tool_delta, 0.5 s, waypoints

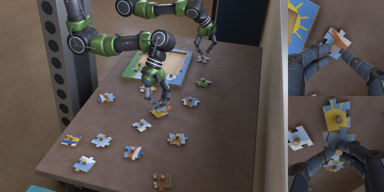R 59 767 1046, 23 96 -13, 86 -14 49, 5, tips 0 -11 146, 12 11 146, -12 12 147. L 301 793 1517, 0 100 0, 99 0 12, 18, tips 0 18 146, 12 -17 147, -12 -17 147. Base. Camera 852, 0 58 82, 100 0 0

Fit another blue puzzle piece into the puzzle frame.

R535682509465499595497t500502499i500499500m500499499 L500500500500500500501t500500500i500500500m500500500 B500500500
